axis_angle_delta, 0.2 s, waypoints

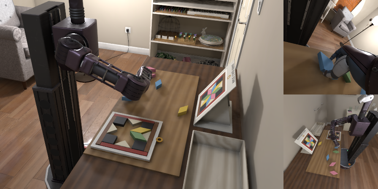R 271 112 42, 0 0 -100, -79 61 0, 22, tips 13 15 104, 13 62 105, 5 36 58, -9 34 52, -18 33 47. Base. Camera 554 -1068 824, -15 83 -54, 98 20 3

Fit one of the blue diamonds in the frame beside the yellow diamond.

position: 0.7 -1.9 4.7; rotation: -0.33 -0.94 0.11 0.2; gripper: 0.7; thumb: 0.1 0.4 -0.1; index: 0.0 -0.4 -0.1; middle: 0.0 0.0 0.0; ring: 0.0 0.0 0.0; little: 0.0 0.0 0.0
base: 0.0 -0.1 0.0
